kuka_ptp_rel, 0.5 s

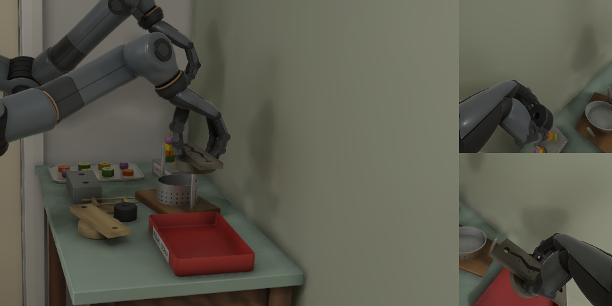R joints 59 47 -41 88 52 -75 34, 715 -171 980, 0 1 -100, 98 18 0, 43, tips 17 18 123, 26 77 125, 6 77 125, -15 77 121. L joints 63 23 -17 81 27 -99 29, 712 151 1078, 0 0 -100, -100 2 0, 42, tips 18 -15 124, 26 -75 125, 6 -73 124, -14 -67 121. Torso joints 586. Camera 475 -1632 1344, 20 95 -24, 98 -19 5

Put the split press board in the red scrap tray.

R: PTP_REL {A1 -10.16, A2 2.13, A3 0.12, A4 -2.91, A5 -3.88, A6 9.84, A7 -1.60}
R: GRIP(27.9)
L: PTP_REL {A1 -0.03, A2 0.04, A3 0.05, A4 0.06, A5 0.03, A6 -0.03, A7 -0.02}
L: GRIP(27.2)
L: SET_thumb({thumb_x -1.4, thumb_y 0.3, thumb_z 0.1})
L: SET_middle({middle_x 0.0, middle_y -1.3, middle_z 0.4})
